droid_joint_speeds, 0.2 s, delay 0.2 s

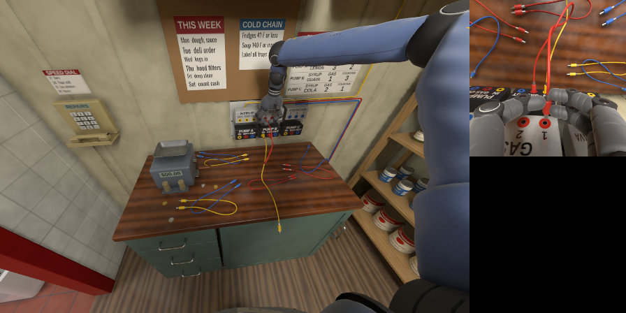R joints 117 35 -121 84 -71 17 47, 924 -310 1153, 14 1 -99, 0 100 1, 5, tips 0 -15 158, 15 11 160, -15 14 160. Torso joints 779. Base. Camera 142 -18 1603, 75 -10 -65, -13 -99 0

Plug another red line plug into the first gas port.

[-0.02, -0.03, 0.00, -0.08, 0.00, 0.02, -0.04, 1.00, 0.000, 0.000, 0.000, 0.000, 0.000, 0.000, 0.000, 0.000, 0.000, 0.000, 0.000, 0.000, 0.00]
